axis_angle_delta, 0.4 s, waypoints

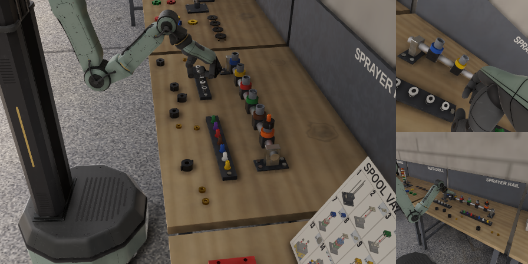R 558 -29 880, 0 -1 -100, 100 -6 0, 14, tips 22 33 129, 23 80 130, 8 52 90, -14 49 80. Base. Camera 502 -1509 1685, 2 82 -58, 100 -3 -1

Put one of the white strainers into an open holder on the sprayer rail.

position: 0.3 2.1 -3.4; rotation: 0.56 -0.81 -0.17 0.5; gripper: 1.4; thumb: 0.0 0.0 -0.1; index: 0.0 0.0 0.0; middle: 0.1 0.0 0.0; ring: 0.0 0.0 0.0
base: 0.0 0.0 0.0
